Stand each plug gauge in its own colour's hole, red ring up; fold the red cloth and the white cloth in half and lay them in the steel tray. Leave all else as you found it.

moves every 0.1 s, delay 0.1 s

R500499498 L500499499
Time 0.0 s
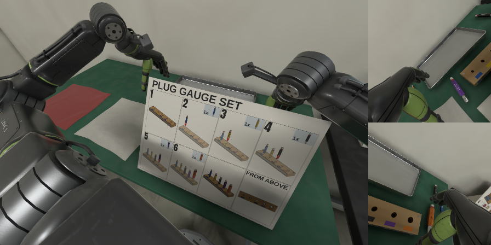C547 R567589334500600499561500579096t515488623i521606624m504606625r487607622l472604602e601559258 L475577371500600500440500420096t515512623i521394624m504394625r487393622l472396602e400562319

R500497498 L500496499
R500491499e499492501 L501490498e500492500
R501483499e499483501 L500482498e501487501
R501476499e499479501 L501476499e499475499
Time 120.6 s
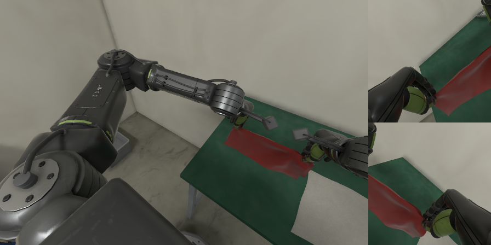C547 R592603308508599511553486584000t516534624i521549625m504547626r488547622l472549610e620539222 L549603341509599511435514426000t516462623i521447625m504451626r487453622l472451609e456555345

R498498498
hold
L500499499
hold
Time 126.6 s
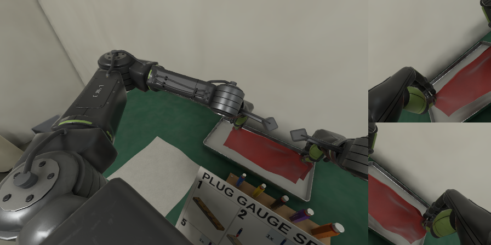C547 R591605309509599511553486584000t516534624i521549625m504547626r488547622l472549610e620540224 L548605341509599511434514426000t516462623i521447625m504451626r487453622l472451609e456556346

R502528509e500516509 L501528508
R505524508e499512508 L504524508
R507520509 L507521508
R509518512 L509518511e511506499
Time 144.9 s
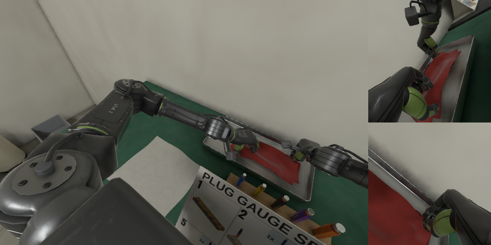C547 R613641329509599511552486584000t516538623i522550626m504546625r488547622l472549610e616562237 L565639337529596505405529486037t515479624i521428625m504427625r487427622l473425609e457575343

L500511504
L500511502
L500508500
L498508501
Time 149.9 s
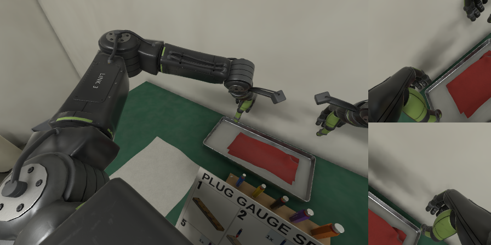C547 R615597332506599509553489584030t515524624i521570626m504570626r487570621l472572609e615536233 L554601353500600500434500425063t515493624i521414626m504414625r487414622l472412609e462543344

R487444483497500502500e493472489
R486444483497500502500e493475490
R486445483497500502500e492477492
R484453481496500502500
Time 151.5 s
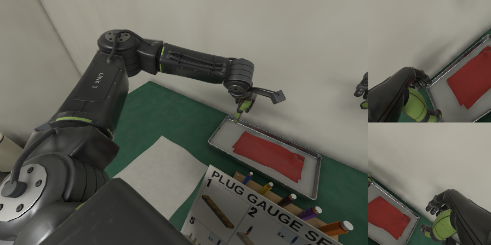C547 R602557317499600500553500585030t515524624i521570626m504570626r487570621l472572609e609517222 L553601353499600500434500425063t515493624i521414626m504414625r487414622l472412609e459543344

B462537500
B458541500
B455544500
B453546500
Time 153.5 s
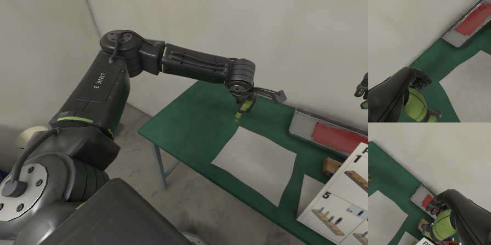C547 R603557318500600500553500585030t515524624i521570626m504570626r487570621l472572609e610517223 L555602354499600500434500425063t515493624i521414626m504414625r487414622l472412609e462543344

hold
hold
hold
hold
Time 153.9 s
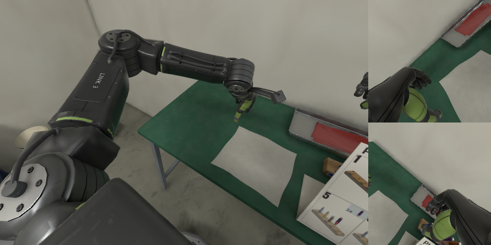C547 R603556318500600500553500585030t515524624i521570626m504570626r487570621l472572609e611517223 L555601353500600500434500425063t515493624i521414626m504414625r487414622l472412609e462543344

hold
R499509499t500495500i500505500m500505500r500506500l500506500 L496499498
R498520498t500484500i500516500m500516500r500514501l501514501 L492498497
R497534498r500514500l501512501 L494498498
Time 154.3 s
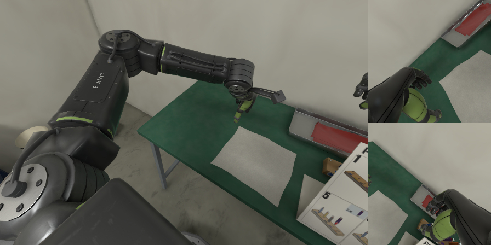C547 R603558318500600500553500585032t515523624i521571626m504571626r487571621l472573609e611518223 L554601353500600500434500425063t515493624i521414626m504414625r487414622l472412609e461543344

R497545498r500510500
R498551499l500504499e507517504
R498551499e506517506
R497550498e506519507
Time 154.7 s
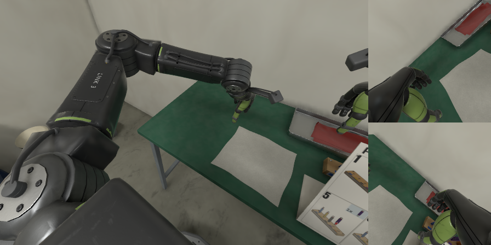C547 R602577318500600500553500585062t515509624i521585626m504585626r487585622l473586610e614524223 L553601353500600500434500425063t515493624i521414626m504414625r487414622l472412609e460543344

R497548498e506520507
R497538499e504518508
R498525499e502512506
R499512498
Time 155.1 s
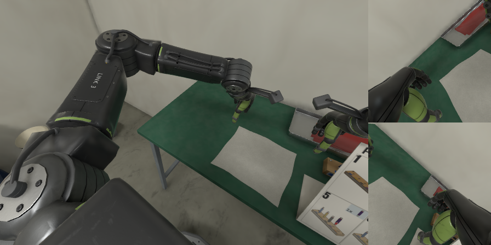C547 R601598317500600500553500585062t515508624i521586626m504585626r487586622l473588609e617532226 L553601353500600500434500425063t515493624i521414626m504414625r487414622l472412609e460543344

R499503499
R499499499
hold
hold
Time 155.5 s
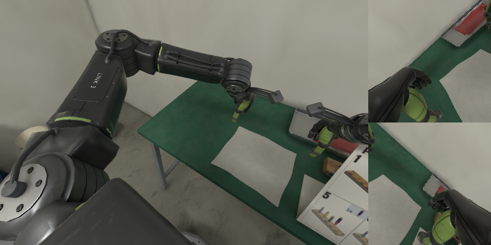C547 R601601317500600500553500585062t515508624i521586626m504585626r487586622l473588609e617534227 L553601353500600500434500425063t515493624i521414626m504414625r487414622l472412609e460543344

hold
R500508499 L500508499
R500520498500500499500 L501519498501502500500
R500534498499500498500 L503533498502503501500
R499544498499500497500e500521513 L505544497502504501500e512520502
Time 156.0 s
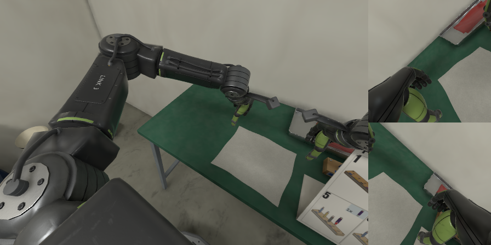C547 R601607317501600500553500585062t515508624i521586626m504585626r487586622l473588609e617536228 L553607353499600501433500426063t515493624i521414626m504414625r487414622l472412609e461545344

R499550497500500497500e500524514 L505549497502504501500e513522500
R499550497500500497500e499526513 L504548497503504501500e515524501
R499546497 L503545497503503501500
R499542498500500499500 L502542498502502501500
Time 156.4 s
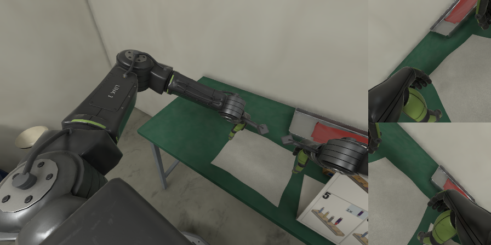C547 R601629316505600498553499585062t515508624i521586626m504585626r487586622l473588609e617546233 L555629352497600505429501430063t515493624i521414626m504414625r487414622l472412609e466554345

R499535498500500499500 L501534497
R499528498 L499527498
R499519499e497511507 L499519499
R499513500 L499513499
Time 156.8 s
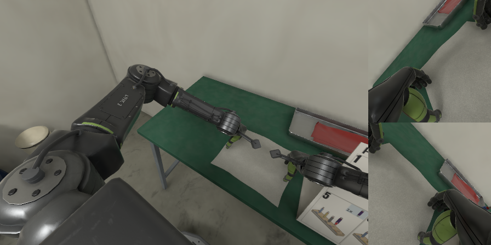C547 R601644316506600498553499585062t515508624i521586626m504585626r487586622l473588609e616557236 L556643352496600506428501431063t515493624i521414626m504414625r487414622l472412609e469564344

L499506499e504502499
R500502498
hold
Lt501499501
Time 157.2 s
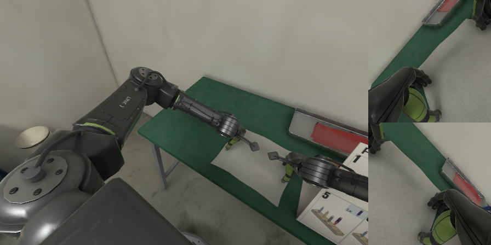C547 R601647316506600498553498585062t515508624i521586626m504585626r487586622l473588609e616559238 L556646352497600506428502431063t515493624i521414626m504414625r487414622l472412609e471566344

Rt500507500i500496499m500494499r500494500l500493500 L499503500t501492501i500505500m500506500r500506500l500504500
R501503500t500513500i500490500m500488500r500488500l500487500 L500503501t500487500i500511500m500512500r500512500l500510500
R502503502i500489500m500488500r500488500l500488500 L501504502t500488500i500511500m500512500r500512500l500510499
R503503503t501501500i500488500m500488500r500488500l500488500 L502504502t501502500i500511500m500512500r500512500l500509499
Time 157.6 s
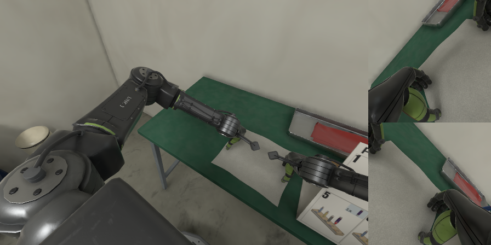C547 R601647317506600498553499585055t514509624i521580626m504577625r487577622l473578609e616559239 L557645353497600506428502431054t514489625i521417626m504423625r487422622l473419610e471566344

R503504503i500488500m500488500r500487500l500488500 L502504502i500498500m500512500r500512500l500511500
R503504503i500487500m500488500r500488500l500489500 L502504502m500512500r500512500l500513500
R502504501t501502500i500486500m500495500r500494500l500495500 L501504502t501491499i500503499m500499499r500499500l500502500
R502504501t501503500i500497499r500497500l500497500 L502504502t502481498i500507499m500498499r500496500l500498500
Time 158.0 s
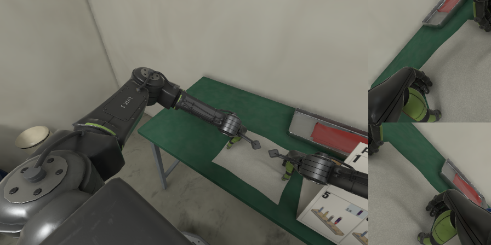C547 R603646319507600499553498585044t515507624i521570626m504562626r487562622l473564609e616559239 L558645354497600506428502431048t514493624i520423625m504437625r487437622l472433609e472566344

R502504501t501513500i500493498m500497499r500496500l500496500 L502504503t502473497i500510499m500499499
R502504500t501521498i500490496m500494498 L502504503t502475497i500510499m500503499r500501500l500501500
R502504501t502527497i500488497m500493498 L502504503t502480497i500511499m500506499r500504500l500504500
R503503503i499490497r500498500l500498500 L502503502t501488497i500510498m500507499r500507500l500507500
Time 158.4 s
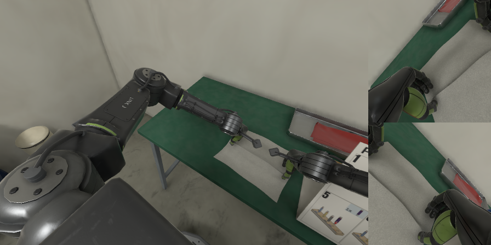C547 R603647320506600498553499585035t514509624i521560624m504558624r487558622l472560609e615559240 L560646356497600506428502431021t516469622i520431624m504436624r487433622l472431609e473566344

R505503504t502526496i499494499m500496499r500497500l500497500 L501503501t501492498i500509498m500507499r500507500l500507500
R504503504t500501501i500505503m500505502r500503500l500503500 L501503501t500494499i500509499m500506500r500506500l500506500
R504503503t501507500i501505502m500501501r500498500l500498500 L501503501i500508499r500504500l500504500
Rt501514498i500499500m500498500r500497500l500497500 Lt500496499i500508499m500504500r500504500l500504500
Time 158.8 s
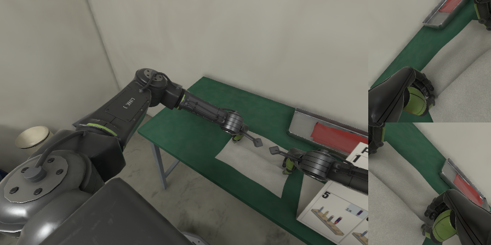C547 R604647321506600498553499585019t515522624i520557624m504557624r487558622l472560609e615559241 L561646357497600507428503431002t516459620i520439624m504444623r487441622l472439609e474567344

Rt502523494i500492497m500493498r500495500l500495500 Lt500496499i500508498m500505499r500505500l500505500
Lt500496499
Rt502519495i500495498m500496499r500497500l500497500 Li500507499m500503500r500504500l501503500
Ri500496499m501497500 Lt499509504i500496502m500493502r500494500l501494500
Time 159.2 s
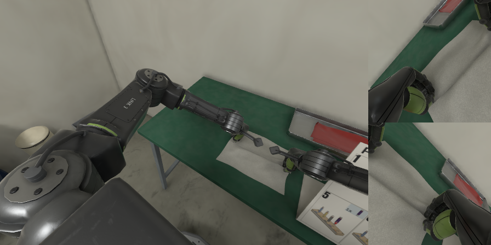C547 R604647321506600498553499585001t516536621i521552622m504552623r487553622l472555609e615559241 L561646357497600507428503431000t516455619i521443623m504449623r487446622l472444609e475567343

R500501500t501509498i500496500r500497500l500497500 Li501496502m500490502l500494500
Rt501506499i500497500m500497500r500497499 Lt499510504i501495502l500494500
Rt501503500i500498500m500497500r500497499l500497500 Lm500496501
R500500500t500502500i500499500r500497500l501497500 L500500500500500500500i500496502
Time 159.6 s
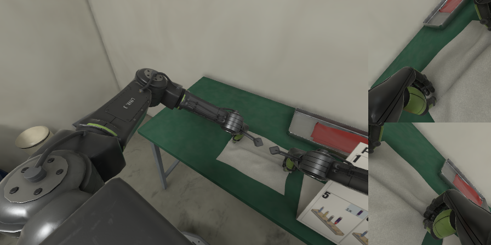C547 R605647322506600498553498585000t515536622i521551623m504550624r487550622l472552609e615559241 L561646357497600507428503431008t515464623i521442624m504440625r487440622l472438609e475567344

Rt501503500m500497500 Lt500503501
R500500499i500498500 Li500495502
Rt501504499 Lt500503501
Rt501505499m500497499 Li501494502
Rt500504499 Li501493502
R500501499 Lt500497501i500502501m500505500r500506500l500505500
R500502499t500505499i499498500 L499502499500500501500t500496500i500504500
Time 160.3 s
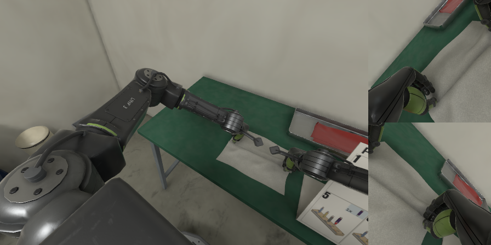C547 R604647322506600498553498585000t515535623i521550624m504549625r487547622l473549609e615559241 L561645357498600507428503431010t515466624i521442625m504440625r487440622l473437609e474567343

R501503500 L499504498499500502500t500495500i500506500m500505500r500506499l500506500
R501503500499500500500m500497499 Lt500493499i500507499m500505500r500506499l500506500
R501503500t501506499i500497499 L499505499i500502499m500505500r500506500l500506500
Lt500495500m500505500l500506500
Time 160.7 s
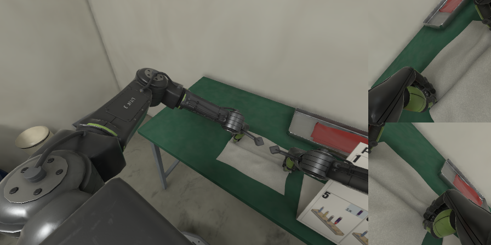C547 R605647322506600498553499585000t515535623i520550624m504548625r487547622l473549609e615559241 L562645358497600506428502431001t515461624i521445627m504446625r487447621l472444610e475567344

R501503500m501497499 Lt500496500m500506500r500504500l500505500
Rt501507498 L498504498t500495500
hold
Rt501508498 Lt500497499i500502500m500503499
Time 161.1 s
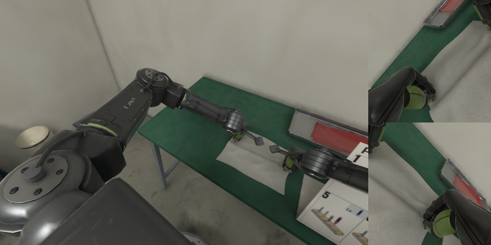C547 R605647322506600497553499585000t515534624i521548624m504547625r487547622l473549609e614559242 L562645358497600507428502431000t515457625i521445625m504450626r487453622l472451610e475567344

Lt501493497i500505499m501504498
Lt501491496i500506498m501505498
R501500499 L498500498
R501493499 L499494498
